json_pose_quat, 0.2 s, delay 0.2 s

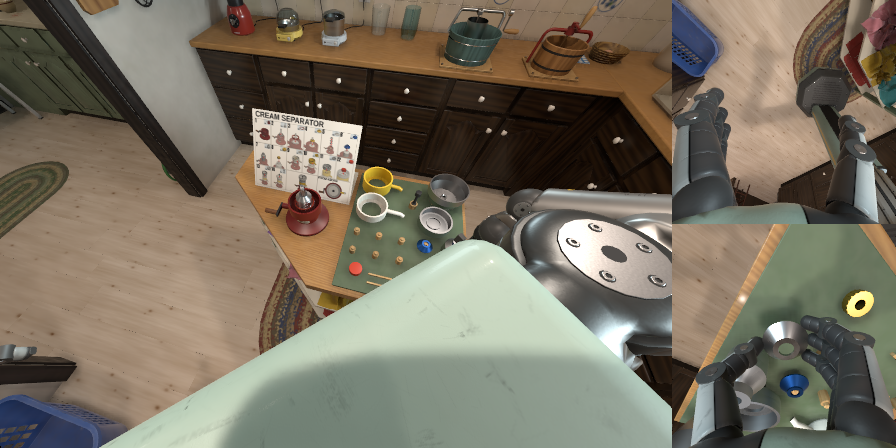R 168 -493 56, 0 2 -100, 4 100 2, 49, tips 0 -32 145, 23 27 146, 0 34 147, -23 28 146. L 348 437 365, 0 0 -100, 0 -100 0, 126, tips 0 76 145, 23 -74 147, 0 -74 147, -23 -74 147. Base. Head -29 57. Camera 113 -35 739, 47 -26 -84, -48 -88 0
{"right": {"position": [0.168, -0.493, 0.056], "rotation": [0.001, 0.021, 1.000, 0.009], "gripper": 0.049, "thumb": [0.000, -0.032, 0.145], "index": [0.023, 0.027, 0.146], "middle": [0.000, 0.034, 0.147], "ring": [-0.023, 0.028, 0.146]}, "left": {"position": [0.348, 0.437, 0.365], "rotation": [0.000, 1.000, 0.000, -0.001], "gripper": 0.126, "thumb": [0.000, 0.076, 0.145], "index": [0.023, -0.074, 0.147], "middle": [0.000, -0.074, 0.147], "ring": [-0.023, -0.074, 0.147]}, "base": [0.000, 0.000, 0.000], "head": [-0.500, 1.001]}

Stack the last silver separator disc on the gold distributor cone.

{"right": {"position": [0.215, -0.458, 0.107], "gripper": 0.034, "thumb": [0.000, -0.027, 0.145], "middle": [0.000, 0.026, 0.146], "ring": [-0.023, 0.027, 0.146]}, "left": {"position": [0.347, 0.438, 0.365], "rotation": [0.001, 1.000, 0.000, -0.001]}}
